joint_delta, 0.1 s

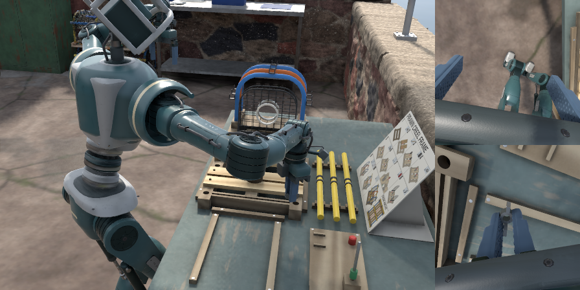R joints 85 91 -95 116 86 -81 42, 342 -431 131, 1 0 -100, -28 -96 0, 14. L joints 116 69 -88 102 -74 113 -128, 400 362 359, 0 -1 -100, 26 -97 1, 110. Torso joints 400. Base. Camera -523 -1183 826, 56 71 -43, 79 -61 2

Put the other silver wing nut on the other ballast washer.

R523430481530495494600486 L498500503500499500500500 B500500500
